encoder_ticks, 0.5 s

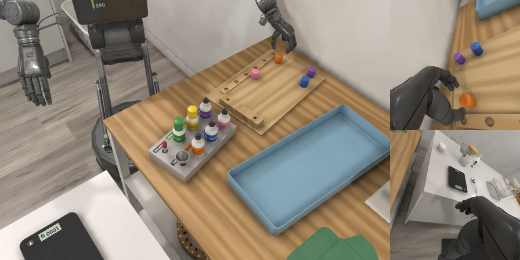R joints 119 51 -105 106 -102 71 -122, 517 -219 317, 0 0 -100, 100 0 0, 96, tips 15 -12 123, 21 106 124, 4 106 125, -13 107 122, -28 104 102. L joints 81 118 -106 101 54 -39 61, 208 703 85, 0 0 -100, -57 -82 0, 45, tips 15 -17 124, 24 -77 125, 7 -77 125, -10 -40 66, -21 -39 60. Torso joints 314. Base. Camera 1396 43 1081, -62 14 -77, 22 98 0
3406,2627,857,3250,889,2854,654,96,15,-12,123,21,106,124,4,106,125,-13,107,122,-28,104,102,2970,3387,841,3194,2666,1601,2741,45,15,-17,124,24,-77,125,7,-77,125,-10,-40,66,-21,-39,60,314,0,0,2048

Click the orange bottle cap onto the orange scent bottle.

3406,2628,857,3250,889,2853,654,96,15,-12,123,21,106,124,4,106,125,-13,107,122,-28,104,102,2990,3346,744,3158,2588,1659,2831,28,15,-27,124,24,-66,125,7,-67,125,-10,-41,65,-21,-39,60,314,0,0,2048
